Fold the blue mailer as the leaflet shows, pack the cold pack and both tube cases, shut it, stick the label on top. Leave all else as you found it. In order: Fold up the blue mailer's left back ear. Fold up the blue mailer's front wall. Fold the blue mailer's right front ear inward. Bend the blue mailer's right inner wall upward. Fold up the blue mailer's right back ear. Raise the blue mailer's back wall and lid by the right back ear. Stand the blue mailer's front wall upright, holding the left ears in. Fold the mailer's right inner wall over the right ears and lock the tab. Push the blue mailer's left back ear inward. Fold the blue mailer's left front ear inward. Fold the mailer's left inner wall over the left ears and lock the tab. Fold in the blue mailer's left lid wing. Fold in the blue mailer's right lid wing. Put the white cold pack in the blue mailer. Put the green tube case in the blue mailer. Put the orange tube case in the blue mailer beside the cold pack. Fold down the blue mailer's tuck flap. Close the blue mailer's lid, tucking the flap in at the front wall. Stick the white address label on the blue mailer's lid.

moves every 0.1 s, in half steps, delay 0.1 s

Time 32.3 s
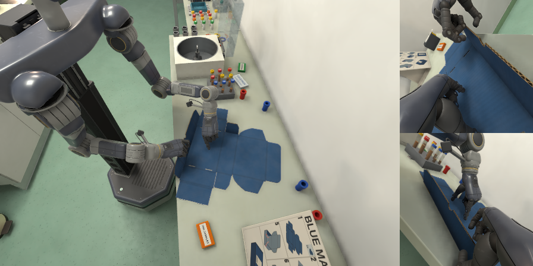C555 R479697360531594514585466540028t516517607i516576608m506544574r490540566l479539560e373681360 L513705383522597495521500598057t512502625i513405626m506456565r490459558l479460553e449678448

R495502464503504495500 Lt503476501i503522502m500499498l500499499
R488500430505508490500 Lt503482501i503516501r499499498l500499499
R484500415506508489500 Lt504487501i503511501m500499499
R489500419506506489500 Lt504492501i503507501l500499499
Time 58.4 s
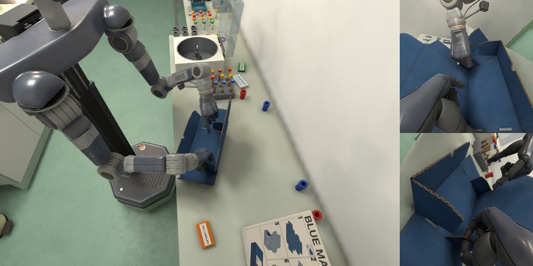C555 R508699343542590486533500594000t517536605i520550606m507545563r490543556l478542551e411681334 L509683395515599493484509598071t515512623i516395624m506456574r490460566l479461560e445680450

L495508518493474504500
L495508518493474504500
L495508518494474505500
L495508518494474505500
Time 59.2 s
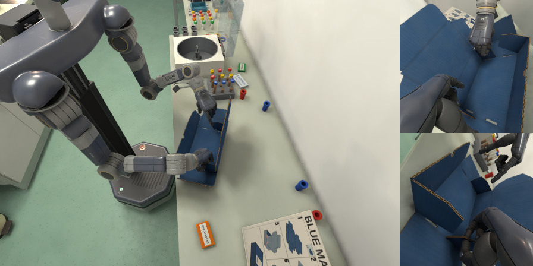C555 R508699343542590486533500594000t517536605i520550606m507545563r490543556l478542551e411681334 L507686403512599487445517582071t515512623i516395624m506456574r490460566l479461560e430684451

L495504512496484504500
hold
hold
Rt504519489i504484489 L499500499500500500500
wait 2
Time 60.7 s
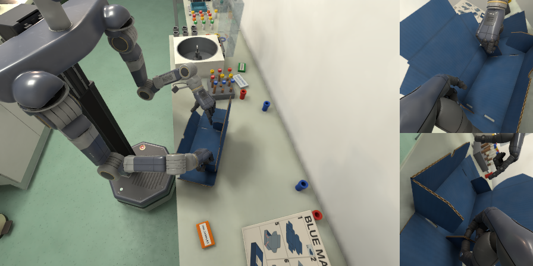C555 R508699343542590486533500594000t517536606i520550606m507545563r490543556l478542551e411681334 L507687404511598486439518577089t541533611i521401625m506456574r490460566l479461560e427684451

Lt509500498
Lt510499497
Lt512499496
Lt513499495
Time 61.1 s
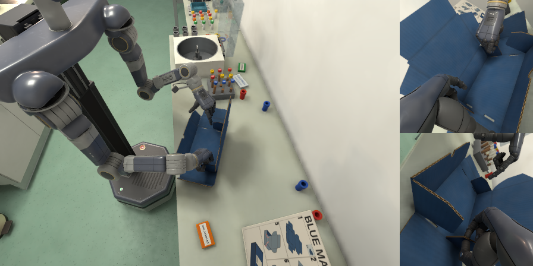C555 R508699343542590486533500594000t517536606i520550606m507545563r490543556l478542551e411681334 L507687404511598486439518577088t554532607i521402625m506456574r490460566l479461560e427684451

Lt511499496
Lt511499495
Lt512499493
L497498500t512500491
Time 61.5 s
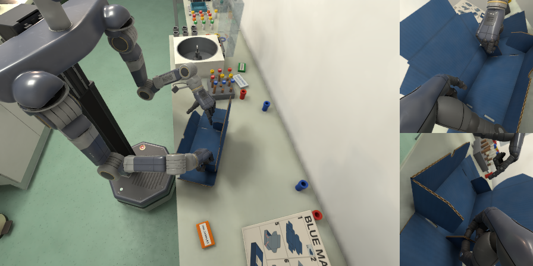C555 R508699343542590486533500594000t517536606i520550606m507545563r490543556l478542551e411681334 L507687404511598486439518577084t568528604i521402625m506456574r490460566l479461560e427684451

Lt511500492
hold
hold
L501524499
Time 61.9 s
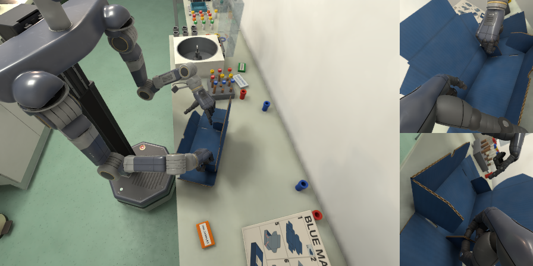C555 R508699343542590486533500594000t517536606i520550606m507545563r490543556l478542551e411681334 L506687404511598486439518577081t581525596i521402625m506456574r490460566l479461560e427684451

L506546497
L507554496500502500500
L509552498
L513538496500502500500
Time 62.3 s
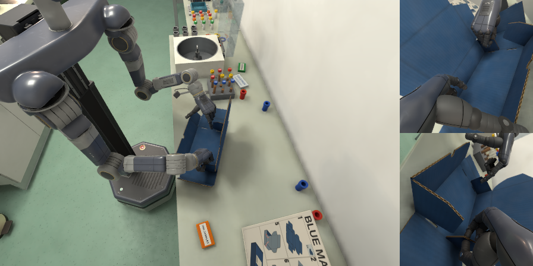C555 R508699343542590486533500594000t517536606i520550606m507545563r490543556l478542551e411681334 L508696404510598486440517578081t581525596i521402625m506456574r490460566l479461560e424685451

L520520493t499504498
L529506490t495504501
L532498490t491504505
L535490491t488503508
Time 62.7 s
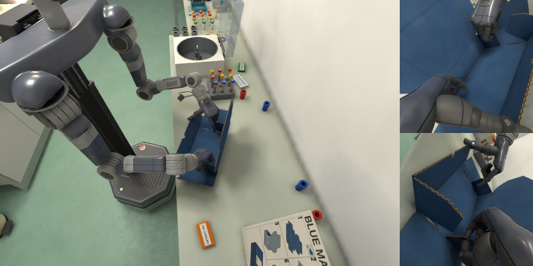C555 R508699343542590485533500594000t518535606i520550607m507545563r490543556l478542551e411681334 L512699403509599486440516579085t585529589i521402625m506456574r490460566l479461560e426684451

L535490491t487501510
L535496491500498494500t487500510
L532502493t489498510
L520514495t493495510
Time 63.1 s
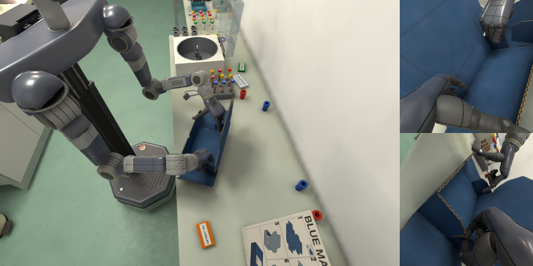C555 R507699343542590485533500594000t518536606i520550607m507545563r490543556l478542551e411681334 L519696400508599486440516578086t583530589i521402625m506456574r490460566l479461560e436683450

L508526500t497494509
L501530501t500492508
L501534499t496493509
L499532496t488496513
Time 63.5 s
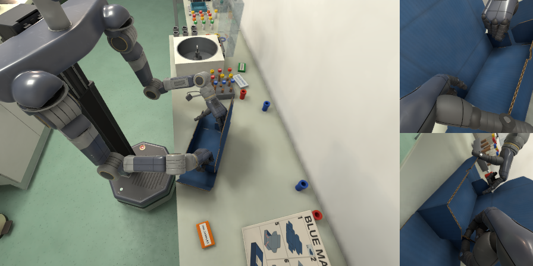C555 R508699343542590485533500594000t518536606i520550607m507545563r490543556l478542551e412681334 L520698401507599486440515579078t590522589i521402625m506456574r490460566l479461560e437682450

Lt484502513
Lt486505509
Lt488506507
Rt503515491i503488492 Lt488505507
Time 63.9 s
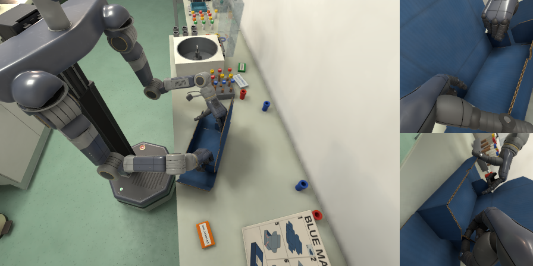C555 R508699343542590485533500594000t518536606i520550607m507545563r490543556l478542551e412681334 L520698401506599486440515578083t588527586i521402625m506457573r490460566l479461560e437682450

R499508499501504501500t501505498i501496498 Lt491502508
R499502496501508501500t500499500i500501500 Lt491501509
R500498494499508501500t500497500i500502500 Lt492499510
R502494493499508501500t500496500i499503500
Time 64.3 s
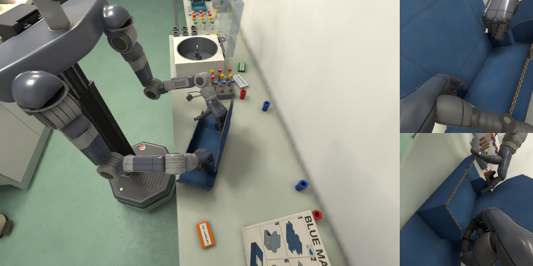C555 R507699343541590484536500593000t518535606i520551607m507545563r490543556l478542551e411681334 L520698401506599486440515578083t589527585i521402625m506457573r490460566l479461560e437682450

R503492497t500495500i499504500
R501492499t499490501i498515500m500499505r500498504l500499504
R500474500t498483503i498519500m500498507r500499503l500499503
R501450499t497485508i497524503m500500506r500498507l501498506
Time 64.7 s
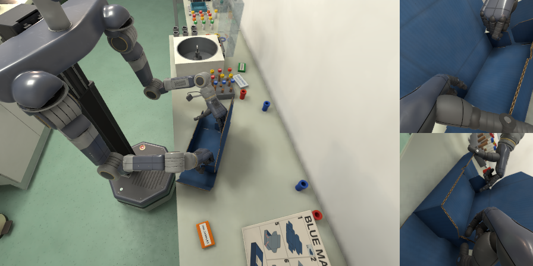C555 R508695342540590483539500592016t517523607i518564607m507544567r490542558l478541553e412680334 L520698401507599486440515579083t589527585i521402625m506457573r490460566l479461560e437682450

R501440499t498489504m500500506r500499504l500500503 L497526497502498493500
R497442497503500500500t499496500m500500505l500500503 L497526497502498496500
R492450488510502502500r500500502l500500502 L497526497502498496500
R488456478517504504500r500500502 L499526499502498496500t485502513
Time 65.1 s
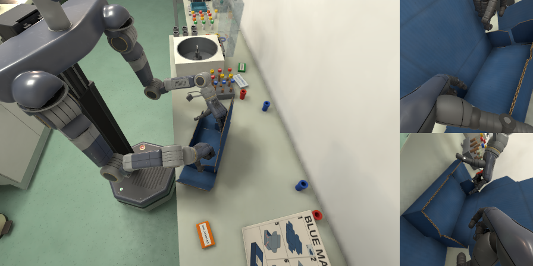C555 R507683341540590485540498592034t515513610i516580610m507544574r490541563l478540557e417678331 L520698401505599486440514578083t588527587i521402625m506457573r490460566l479461560e437682450

R479466468524506506500r500500502 L499526499503500497500t485501514
R474474459529506506500r500500502l501500501 L497526500504500499500t485499515
R474478456531508507500 Lt484499514
R474478456532508509500 Lt483501512
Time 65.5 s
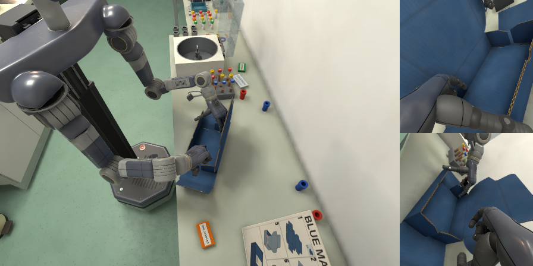C555 R501676333536593502545481587034t515513610i516580610m507544574r490540565l479540559e417677328 L520698401503599488440512579081t585525592i521402625m506456574r490460566l479461560e439682450

R471478456534508508500r500500501l500499501 L501528499500498494500t483504510
R471480456534508508500
R472482453534508508500e493496480
R472484450531510507500
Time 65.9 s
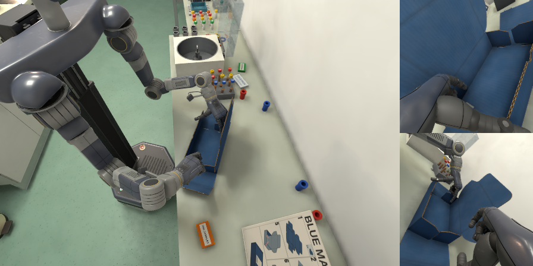C555 R494671324532592525551462577034t515513610i516581610m507544574r490540566l479539560e416676324 L520698400503599488438511578085t583529590i521402625m506457573r490460566l479461560e439682450

R473492446527510506500
R475502442521512503500
R475518433513514499500
R477528429506516497500
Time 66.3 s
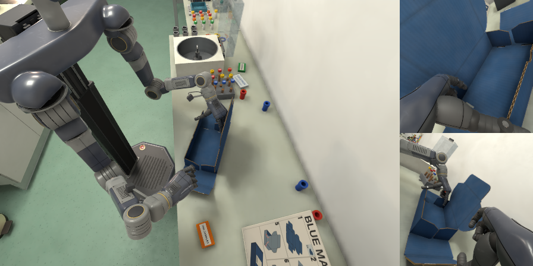C555 R488671311533587536558451565034t515513610i516581610m507544574r490540566l479539560e414676322 L520698400503599488438511578085t583529590i521402625m506457573r490460566l479461560e439682450

R487520455
hold
R504500502499500501500
R503500503
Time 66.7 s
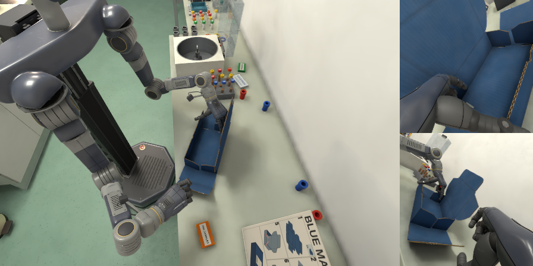C555 R486674305535586536561450561034t515513610i516581610m507544574r490540566l479539560e413676321 L520698400503599488438511578085t583529590i521402625m506457573r490460566l479461560e439682450

hold
L500526503500502497500
L500526503501502499500
L500526503501502499500
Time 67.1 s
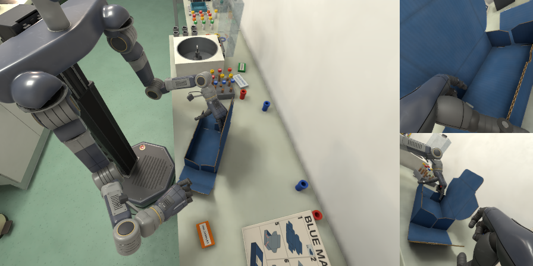C555 R486674305535587536561450561034t515513610i516581610m507544574r490540566l479539560e413676321 L520698400502599488438510578085t581529592i521402625m506456574r490460566l479461560e440682450

L499526501501502501500t480502514
Lt480501514
Lt480500514
Lt480500513
